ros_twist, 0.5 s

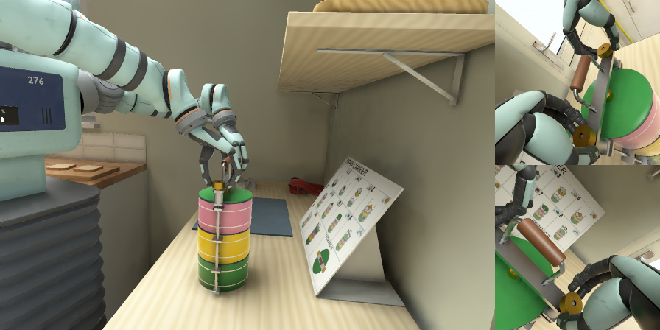R 497 129 1117, 0 0 -100, 96 28 0, 27, tips 12 21 104, 21 60 105, 6 60 105. L 455 268 1117, 0 0 -100, -91 41 0, 26, tips 15 -21 104, 20 -60 105, 4 -60 104. Base. Camera 768 -348 1259, -39 90 -19, 91 41 4

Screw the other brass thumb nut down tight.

right_twist: {linear: {x: 0.000, y: -0.001, z: 0.001}, angular: {x: 0.01, y: 0.00, z: 1.83}}
right_gripper: {position: 0.026}
right_thumb: {thumb_x: -0.001, thumb_y: 0.004, thumb_z: 0.000}
right_index: {index_x: -0.002, index_y: -0.007, index_z: 0.000}
right_middle: {middle_x: 0.000, middle_y: -0.006, middle_z: 0.001}
left_twist: {linear: {x: 0.003, y: -0.003, z: 0.000}, angular: {x: 0.01, y: 0.00, z: 1.81}}
left_gripper: {position: 0.026}
left_thumb: {thumb_x: -0.004, thumb_y: -0.004, thumb_z: 0.002}
left_index: {index_x: 0.000, index_y: 0.008, index_z: 0.002}
left_middle: {middle_x: 0.003, middle_y: 0.006, middle_z: 0.001}
cmd_vel: {linear: {x: 0.000, y: 0.000}, angular: {z: 0.000}}
